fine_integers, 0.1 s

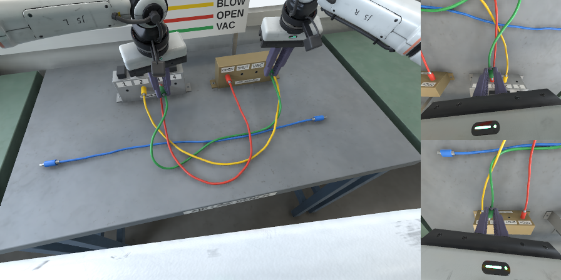R 619 -249 98, 25 -1 -97, 7 100 0, 15. L 575 74 94, 23 7 -97, -30 95 0, 15. Base. Head -7 57. Camera 139 -8 500, 54 -6 -84, -12 -99 0
61885,-24945,9808,975,28899,-83,1455,57520,7352,9414,-4388,28639,525,1459,0,0,0,-1196,9996

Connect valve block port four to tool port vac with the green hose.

62161,-23887,8342,-856,28922,163,39,58948,5120,8142,-2744,28779,311,44,-14,3,1,-1194,9977
